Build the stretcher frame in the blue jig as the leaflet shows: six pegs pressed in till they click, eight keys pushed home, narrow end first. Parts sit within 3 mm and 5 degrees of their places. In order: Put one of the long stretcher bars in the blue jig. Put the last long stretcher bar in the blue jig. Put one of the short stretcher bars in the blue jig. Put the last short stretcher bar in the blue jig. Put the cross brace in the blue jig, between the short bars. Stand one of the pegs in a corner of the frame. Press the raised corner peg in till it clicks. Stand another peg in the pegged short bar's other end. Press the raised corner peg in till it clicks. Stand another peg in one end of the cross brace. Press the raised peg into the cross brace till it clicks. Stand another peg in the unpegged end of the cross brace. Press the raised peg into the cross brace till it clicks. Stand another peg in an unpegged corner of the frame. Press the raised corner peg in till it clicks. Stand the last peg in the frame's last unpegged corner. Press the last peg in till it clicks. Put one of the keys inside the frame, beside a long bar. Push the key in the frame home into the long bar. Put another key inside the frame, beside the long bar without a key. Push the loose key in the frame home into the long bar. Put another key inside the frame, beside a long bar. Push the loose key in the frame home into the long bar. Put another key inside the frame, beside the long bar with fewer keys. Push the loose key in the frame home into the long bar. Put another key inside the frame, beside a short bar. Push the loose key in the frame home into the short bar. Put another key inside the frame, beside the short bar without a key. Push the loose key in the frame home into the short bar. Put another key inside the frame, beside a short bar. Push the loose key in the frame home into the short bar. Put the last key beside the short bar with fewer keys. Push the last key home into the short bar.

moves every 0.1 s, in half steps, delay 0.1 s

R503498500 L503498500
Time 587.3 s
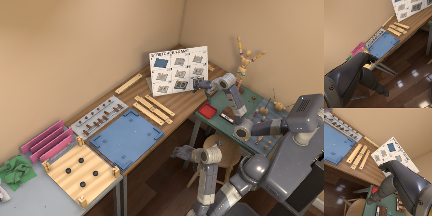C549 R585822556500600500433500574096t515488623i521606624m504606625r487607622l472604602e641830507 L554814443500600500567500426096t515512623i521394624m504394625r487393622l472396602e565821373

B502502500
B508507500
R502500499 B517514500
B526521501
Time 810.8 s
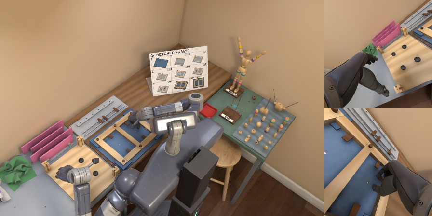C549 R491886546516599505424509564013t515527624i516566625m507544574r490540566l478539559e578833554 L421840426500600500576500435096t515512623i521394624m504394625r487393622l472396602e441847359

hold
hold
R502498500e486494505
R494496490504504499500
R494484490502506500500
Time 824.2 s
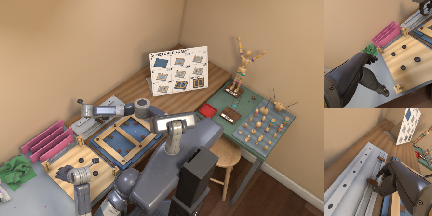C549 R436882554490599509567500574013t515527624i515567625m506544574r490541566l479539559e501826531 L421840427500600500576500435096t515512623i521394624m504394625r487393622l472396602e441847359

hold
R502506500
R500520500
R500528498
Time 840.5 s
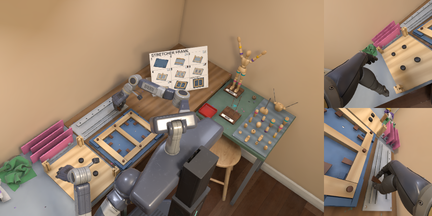C549 R464879574494599511416501446003t515534624i516560625m507544564r490541557l478541552e559830557 L421840427500600500576500435096t515512623i521394624m504394625r487393622l472396602e441847359

R570498427486570497500e607484484
R572500425484570498500r499501499e597486477
R573500421484572500500e585526464
R579500417483578502500e577564447
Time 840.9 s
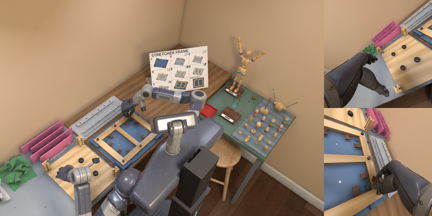C549 R480878559500600503400500496004t515534624i516560625m507545563r490542557l478541551e583828554 L422840427500600500576500435096t515512623i521394624m504394625r487393622l472396602e441847359

R580500419485580502500e570566443
R577504424488576505500e556558442
R563514439490564506500e538550448
R533524467493536502500e518530469
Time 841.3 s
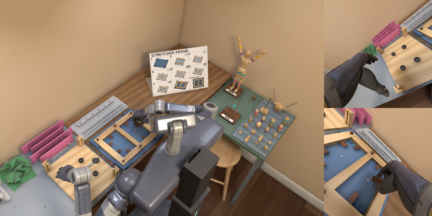C549 R497879541495600493414499552004t515534624i516560625m507545563r490542556l478542551e599841541 L422840427500600500576500435096t515512623i521394624m504394625r487393622l472396602e441847359

R511530490498512500500e506504493
R505524503e506492500
R508512508e507494496
hold
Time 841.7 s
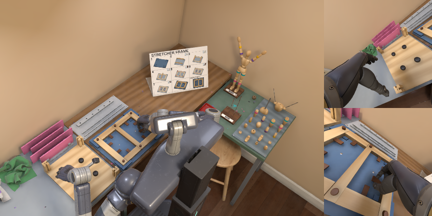C549 R501884537492599492424499565004t515534624i516560625m507545563r490542556l478542551e603844537 L421840427500600500576500435096t515512623i521394624m504394625r487393622l472396602e441847359

hold
hold
hold
R505500503498500500500
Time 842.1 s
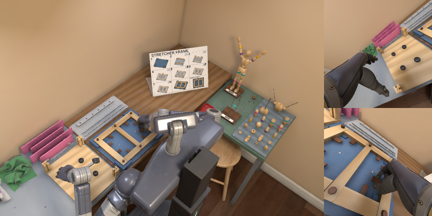C549 R502885538492599492424499565004t515534624i516560625m507545563r490542556l478542551e604844536 L422840427500600500576500435096t515512623i521394624m504394625r487393622l472396602e441847359

R509502506
R508502508
R507500506502500499500
R505502503508500492500
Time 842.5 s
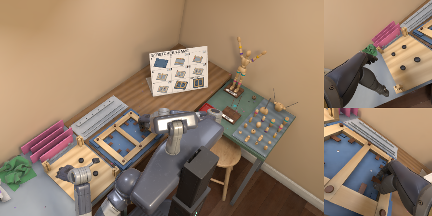C549 R503885539493599491424500565004t515534624i516560625m507545563r490542556l478542551e605844535 L422840427500600500576500435096t515512623i521394624m504394625r487393622l472396602e441847359

R502506500517500484500
R500508498524500479500
R500508498523500481500
R500504498516500487500
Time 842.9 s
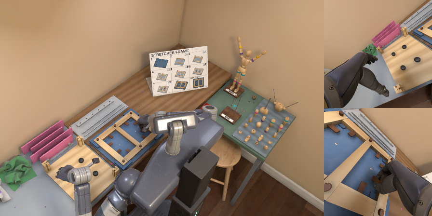C549 R503887540505600505424501565004t515533624i516560625m507545563r490542556l478542551e599843541 L421840427500600500576500435096t515512623i521394624m504394625r487393622l472396602e441847359

hold
R504500501
hold
Rt501513496i502487496
